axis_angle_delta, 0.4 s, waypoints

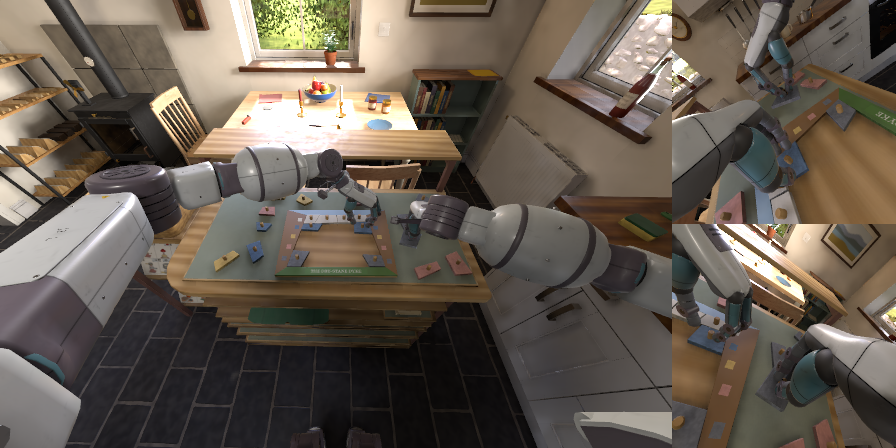R 601 -249 89, 5 -4 -100, 97 -24 6, 1, tips 22 45 153, 34 65 155, 9 68 154. L 680 -91 62, -2 -5 -100, 10 99 -5, 32, tips 21 -29 153, 33 -81 154, 9 -82 154. Base. Head 0 49. Camera 137 0 663, 66 0 -75, 0 -100 0

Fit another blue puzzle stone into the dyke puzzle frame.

right position: -1.1 6.1 0.0; rotation: 0.03 0.00 1.00 22.3; gripper: 0.0; thumb: 0.0 0.5 -0.2; index: -0.1 -0.2 -0.1; middle: -0.1 -0.3 -0.1
left position: 0.2 5.0 2.0; rotation: -0.02 -0.04 -1.00 5.6; gripper: 2.6; thumb: 0.0 -0.5 0.0; index: 0.0 0.0 0.0; middle: 0.0 0.0 0.0
base: 0.0 0.0 0.0
head: 0.0 -0.1
